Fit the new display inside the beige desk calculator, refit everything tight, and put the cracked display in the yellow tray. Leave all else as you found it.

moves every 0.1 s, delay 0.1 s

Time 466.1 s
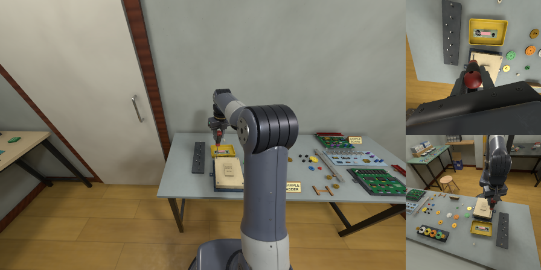C540 R519620387500600500588500548032e529543306

R501499498500443499500
R500499498500443499500
R500499498500442500500
R501499499500445500500
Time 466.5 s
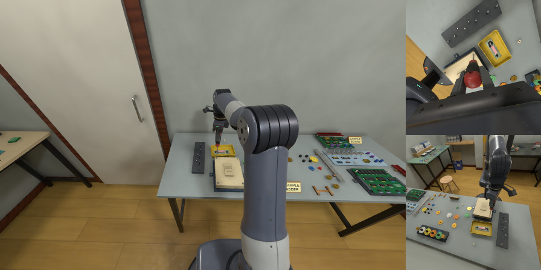C540 R519620387500600500520500598032e529543305

R501501499500459500500
R501503499500474500500
R501506499500491500500
R501507499500505500500
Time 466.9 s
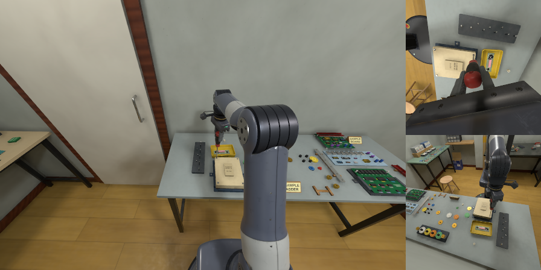C540 R519621387499600500458500591032e529543306

R500505499500527500500
R500504499500547500500
R501504500500556500500
R501504500500557501500
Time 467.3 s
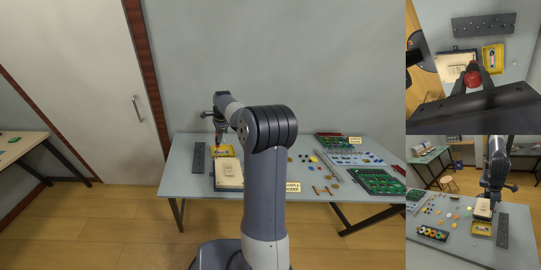C540 R519622387500600500494500600032e529543306

R501504500500558501500
R501504500500558500500
R501504500500557500500
R501504500500558501500
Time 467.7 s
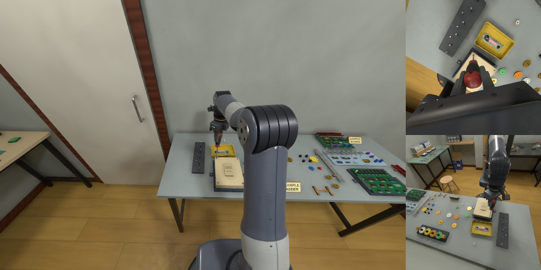C540 R519622387500600501571500570032e529543306

R501504499500558501500
R501504499500558500500
R501504499500558500500
R501504499500558501500
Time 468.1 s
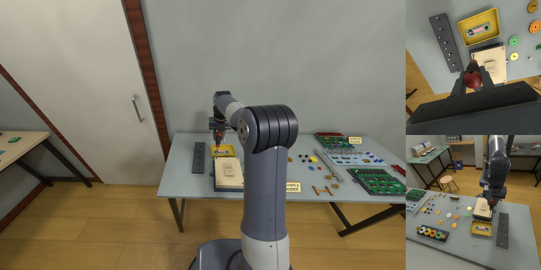C540 R519622387500600501600500491032e529543306

R501504499500558501500
R501504499500558501500
R501504499500558501500
R501504499500558501500
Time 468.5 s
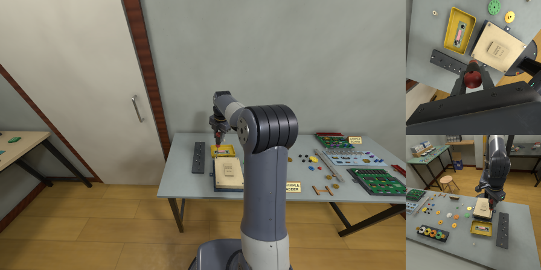C540 R519622387500600501558501419032e529543306

R501504499500558501500
R501503499500558501500
R501503499500558501500
R500503499500557501500
